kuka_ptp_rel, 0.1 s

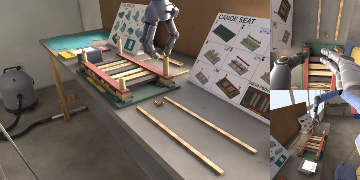R joints 126 41 -124 108 -74 23 -28, 734 -277 993, -1 0 -100, -100 0 1, 36, tips 0 -30 177, 15 29 178, -15 28 178. Torso joints 593. Base. Camera 256 -957 1244, 42 80 -43, 86 -50 -8

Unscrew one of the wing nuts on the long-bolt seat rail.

PTP_REL {A1 -0.39, A2 -1.52, A3 0.21, A4 -1.93, A5 0.03, A6 0.66, A7 -0.36}
GRIP(36.5)
SET_torso({t1 -0.9})
